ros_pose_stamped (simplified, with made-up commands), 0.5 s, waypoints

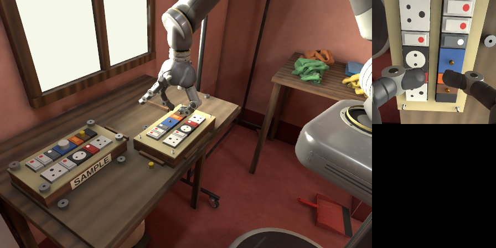R 533 199 135, -1 0 -100, 96 29 -1, 20, tips 0 -23 158, 30 120 161, 0 21 160, -30 124 158. Camera 4 662 566, 59 -57 -57, -66 -75 7
pose: {position: {x: 0.5326, y: 0.1987, z: 0.1354}, orientation: {x: -0.595, y: -0.804, z: 0.000, w: 0.005}}
gripper: {position: 0.0199}
thumb: {thumb_x: 0.0000, thumb_y: -0.0226, thumb_z: 0.1577}
index: {index_x: 0.0303, index_y: 0.1197, index_z: 0.1615}
middle: {middle_x: 0.0000, middle_y: 0.0207, middle_z: 0.1604}
ring: {ring_x: -0.0303, ring_y: 0.1238, ring_z: 0.1578}

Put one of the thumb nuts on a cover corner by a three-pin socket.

pose: {position: {x: 0.5330, y: 0.1990, z: 0.1369}, orientation: {x: -0.596, y: -0.803, z: -0.003, w: 0.006}}
gripper: {position: 0.0210}
thumb: {thumb_x: 0.0000, thumb_y: -0.0231, thumb_z: 0.1572}
index: {index_x: 0.0303, index_y: 0.1247, index_z: 0.1575}
middle: {middle_x: 0.0000, middle_y: 0.0208, middle_z: 0.1604}
ring: {ring_x: -0.0303, ring_y: 0.1246, ring_z: 0.1568}
